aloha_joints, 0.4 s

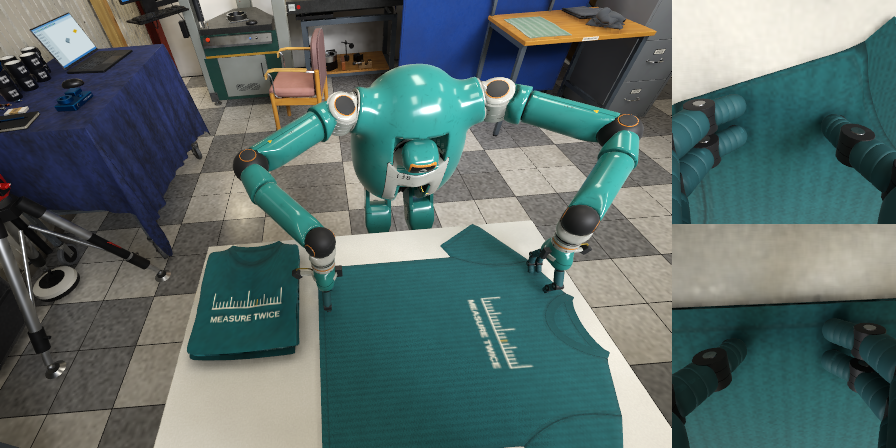R joints 74 74 -65 99 -95 78 42, 490 -322 18, -1 0 -100, -100 0 1, 50, tips 0 -34 145, 12 33 146, -12 33 146. L joints 85 72 -78 100 -92 74 47, 492 285 18, 0 0 -100, 100 -1 0, 50, tips 0 34 145, 12 -33 147, -12 -33 147. Torso joints 441. Base. Camera 1003 -290 829, -70 1 -71, 7 100 -6
[1.485, 1.251, -1.364, 1.739, -1.613, 1.287, 0.816, 0.39, 0.000, 0.034, 0.145, 0.012, -0.033, 0.147, -0.012, -0.033, 0.147, 1.299, 1.293, -1.134, 1.721, -1.660, 1.368, 0.730, 0.39, 0.000, -0.034, 0.145, 0.012, 0.033, 0.146, -0.012, 0.033, 0.146, 0.441, 0.000, 0.000, 0.000]

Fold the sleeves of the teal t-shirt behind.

[1.485, 1.252, -1.365, 1.742, -1.615, 1.286, 0.819, 0.30, 0.000, 0.028, 0.146, 0.012, -0.027, 0.147, -0.012, -0.027, 0.146, 1.298, 1.292, -1.135, 1.720, -1.660, 1.366, 0.730, 0.31, 0.000, -0.028, 0.145, 0.012, 0.028, 0.146, -0.012, 0.028, 0.146, 0.440, 0.000, 0.000, 0.000]
